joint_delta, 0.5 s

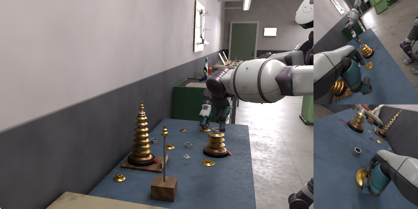R joints 101 67 -111 82 137 -46 -89, 650 -441 14, 1 3 -100, 26 96 3, 14, tips 24 33 134, 26 80 136, 9 54 83. L joints 110 83 -96 122 117 -57 -56, 505 310 243, 0 -3 -100, -11 99 -3, 31, tips 23 -23 135, 24 -94 137, 9 -54 93. Torso joints 482. Base. Camera 452 1531 603, 26 -94 -21, -96 -27 1

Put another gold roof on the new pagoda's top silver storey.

R528509506541464480538486t501515493i503484492m500502495 L500500500500500500499501t500501500i500500499m500500500 B500500500
